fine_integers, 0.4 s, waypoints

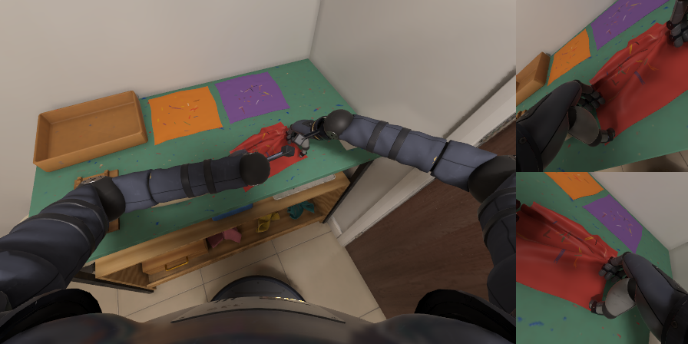R 591 -128 804, -2 5 -100, 88 47 0, 50, tips 15 15 124, 21 79 125, 4 80 125, -12 80 121, -27 82 109. L 485 37 804, 3 -4 -100, -89 -47 0, 50, tips 15 -14 124, 21 -79 125, 4 -79 125, -12 -80 121, -28 -82 109. Base. Head 0 58. Camera 119 0 1404, 53 0 -85, 0 -100 0
59133,-12792,80418,-15988,-26567,-454,4956,1504,1479,12398,2069,7912,12507,381,7956,12517,-1239,8011,12143,-2722,8159,10908,48484,3670,80401,26684,-16115,694,4999,1509,-1414,12423,2074,-7906,12519,377,-7921,12541,-1244,-7980,12129,-2752,-8177,10932,0,0,0,15,10136

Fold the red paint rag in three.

59069,-12786,79535,-15948,-26504,-371,4977,1526,1405,12377,2065,7933,12508,382,7881,12553,-1244,8024,12139,-2765,8226,10900,48437,3660,79558,26684,-16112,698,5044,1432,-1325,12421,2071,-7911,12516,378,-7976,12488,-1262,-7979,12111,-2746,-8196,10930,0,0,-5,34,10128
